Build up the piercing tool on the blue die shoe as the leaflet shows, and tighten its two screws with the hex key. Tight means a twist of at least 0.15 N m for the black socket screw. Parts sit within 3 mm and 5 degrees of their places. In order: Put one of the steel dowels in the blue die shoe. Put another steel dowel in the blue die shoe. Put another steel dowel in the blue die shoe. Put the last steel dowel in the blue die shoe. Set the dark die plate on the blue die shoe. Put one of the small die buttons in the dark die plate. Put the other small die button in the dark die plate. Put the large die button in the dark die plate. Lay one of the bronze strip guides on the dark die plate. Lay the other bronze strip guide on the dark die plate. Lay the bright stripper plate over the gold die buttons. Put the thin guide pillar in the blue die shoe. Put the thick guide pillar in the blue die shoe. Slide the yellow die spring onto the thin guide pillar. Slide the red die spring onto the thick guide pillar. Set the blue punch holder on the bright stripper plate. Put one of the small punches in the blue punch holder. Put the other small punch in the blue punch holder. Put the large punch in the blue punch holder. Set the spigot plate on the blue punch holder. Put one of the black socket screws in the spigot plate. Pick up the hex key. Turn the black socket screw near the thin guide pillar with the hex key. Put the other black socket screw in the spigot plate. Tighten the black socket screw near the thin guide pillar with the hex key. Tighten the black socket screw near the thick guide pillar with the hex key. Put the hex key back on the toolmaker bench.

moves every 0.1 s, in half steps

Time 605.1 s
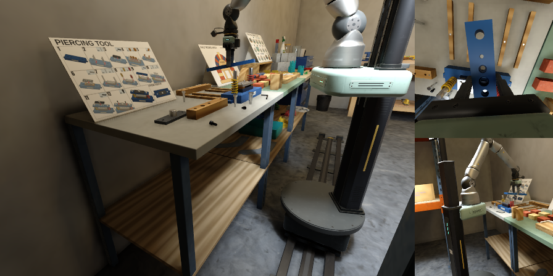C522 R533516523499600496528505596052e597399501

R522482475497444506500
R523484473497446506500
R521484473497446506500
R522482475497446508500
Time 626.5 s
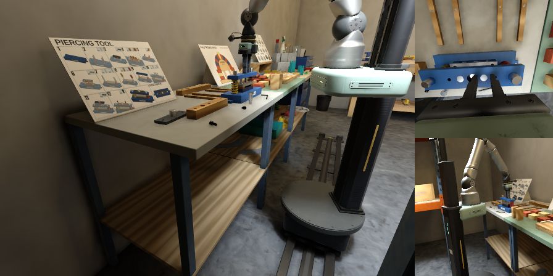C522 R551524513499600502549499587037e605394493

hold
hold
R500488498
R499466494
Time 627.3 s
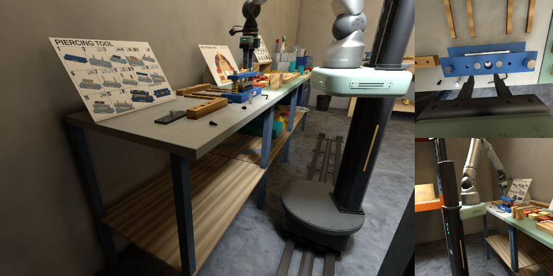C522 R550518498499600501552499585044e610392487

R495528380498506500500
R497534382498506500500
R498538402498504500500
R498540437498502500500
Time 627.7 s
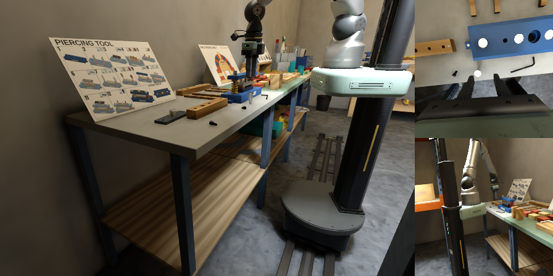C522 R550525475500600501555500583044e604395477

R499530469
R500514488
hold
hold
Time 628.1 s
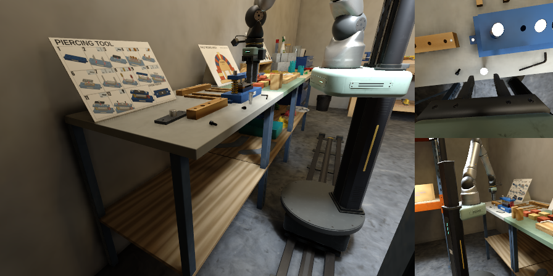C522 R550530469500600500556500583044e601397475

hold
hold
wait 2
R500516500
R500532500
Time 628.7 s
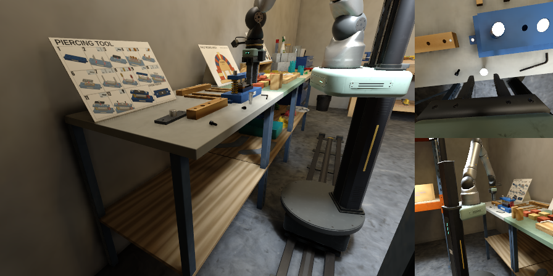C522 R550532469500600500556500583044e600398475

R500542500
R500542500
R500534502
R500522502
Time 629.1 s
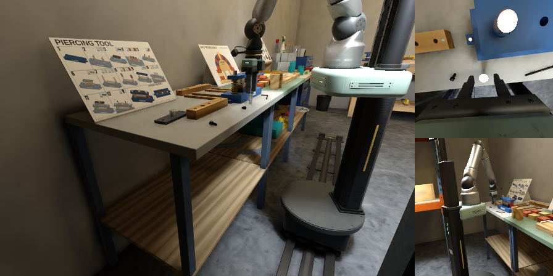C522 R549540469500600500556500583044e594402474

R500510500
hold
hold
R500500500500500500460
R500500500500500500460
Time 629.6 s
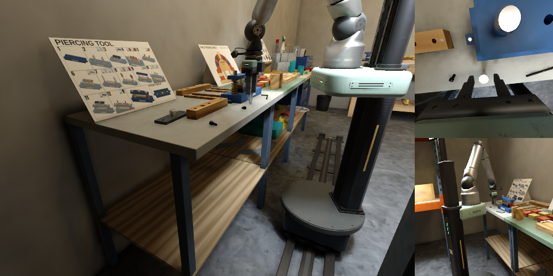C522 R549541469500600500556500583029e593403473

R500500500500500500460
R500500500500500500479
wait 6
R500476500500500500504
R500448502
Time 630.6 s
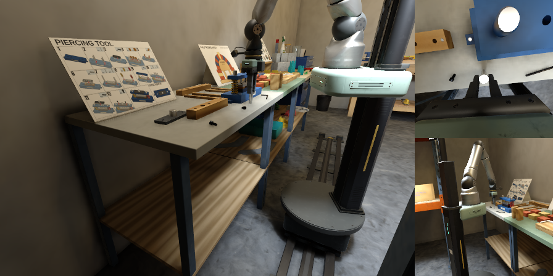C522 R549539469500600500556500583021e594402474

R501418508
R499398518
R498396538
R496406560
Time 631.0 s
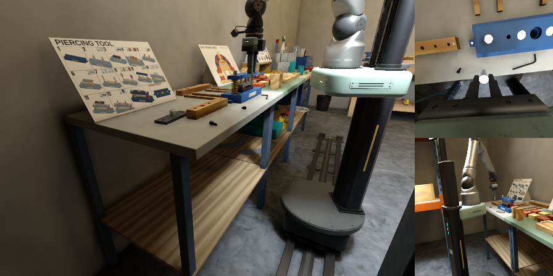C522 R549521472499600500556500583021e610392479

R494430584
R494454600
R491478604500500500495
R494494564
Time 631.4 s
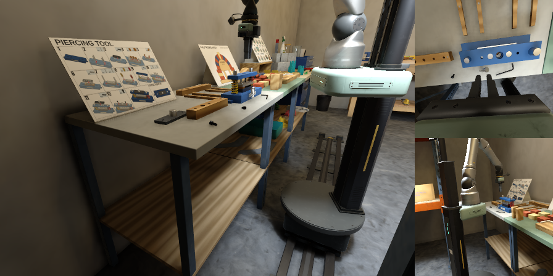C522 R548507491500600500556501583013e616389486

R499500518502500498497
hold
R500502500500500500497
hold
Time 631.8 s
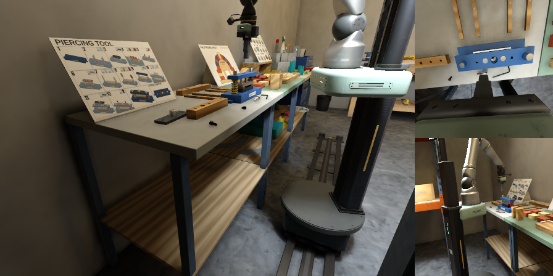C522 R548507496500600500556500583000e615389487

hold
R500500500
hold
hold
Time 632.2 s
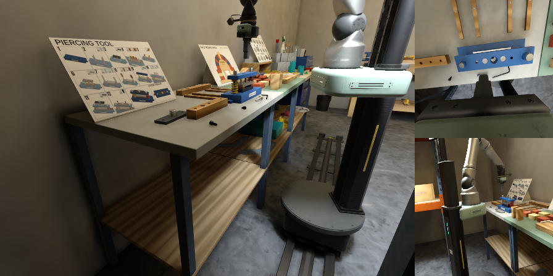C522 R548507497500600500556500583000e615389487

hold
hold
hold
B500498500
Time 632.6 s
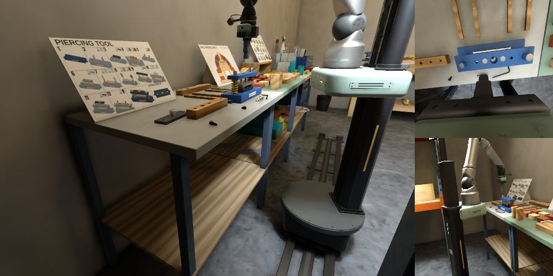C522 R548507497500600500556500583000e615389487

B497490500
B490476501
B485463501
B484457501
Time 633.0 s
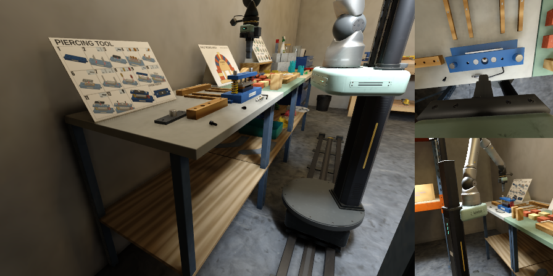C522 R553507505500600500556500583000e621389495

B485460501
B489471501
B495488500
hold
